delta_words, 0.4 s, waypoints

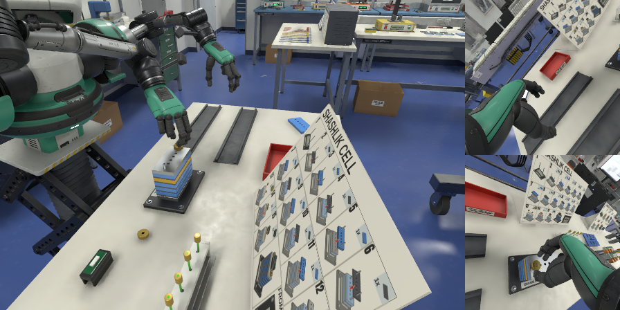R -144 357 633, 0 100 1, 65 0 -76, 29, tips 15 25 125, 24 69 125, 6 69 125, -10 40 66, -21 39 59. L -40 313 913, 0 100 -1, -84 1 54, 77, tips 15 -1 124, 24 -93 126, 6 -93 125, -10 -40 66, -21 -39 60. Base. Camera 496, 0 54 84, 100 0 0

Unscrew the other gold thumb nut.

R right 0 tipnear 1 cw 49 close 1t500500500i500499500m500500500r500500500l500500499 L right 0 open 1t500500500m500500500r500500500l500500500 B500500500
